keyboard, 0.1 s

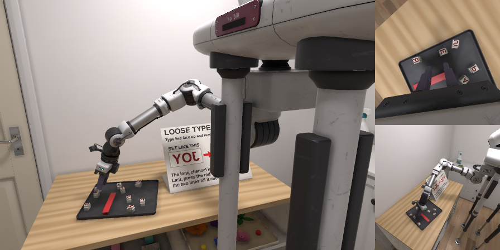R -373 479 903, -36 93 6, 13 -1 99, 30. Base. Camera 1358, -1 25 97, 100 3 0

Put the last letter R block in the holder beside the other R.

> a11 s16 q2 l6
